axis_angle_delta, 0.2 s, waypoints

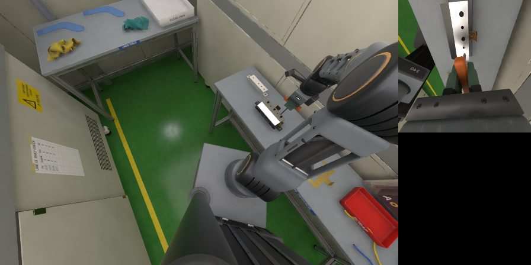R 407 -152 160, -1 0 -100, 76 -65 -1, 15. Base. Camera -5 178 667, 35 8 -93, 22 -98 0

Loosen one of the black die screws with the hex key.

position: 1.8 1.6 0.0; rotation: 0.00 0.00 -1.00 19.5; gripper: 0.0
base: 0.0 0.0 0.0
